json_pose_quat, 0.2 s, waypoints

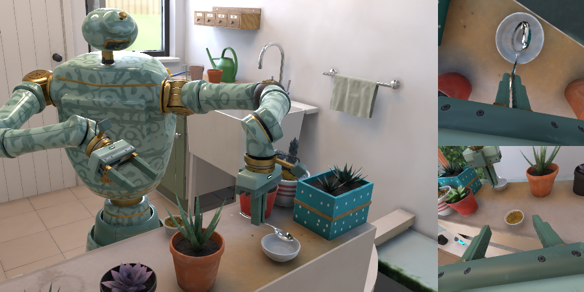R 488 228 83, 31 86 -41, 94 -34 -1, 74. L 531 510 38, 2 4 -100, 86 -50 0, 6. Camera 1299 503 476, -94 -11 -33, -13 99 4
{"right": {"position": [0.488, 0.228, 0.083], "rotation": [0.316, -0.690, -0.478, -0.442], "gripper": 0.074}, "left": {"position": [0.531, 0.510, 0.038], "rotation": [0.011, -0.866, -0.499, -0.016], "gripper": 0.006}}

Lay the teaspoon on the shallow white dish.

{"right": {"position": [0.489, 0.228, 0.083], "rotation": [0.315, -0.690, -0.478, -0.443]}, "left": {"position": [0.534, 0.510, 0.024], "rotation": [0.011, -0.866, -0.499, -0.018], "gripper": 0.000}}
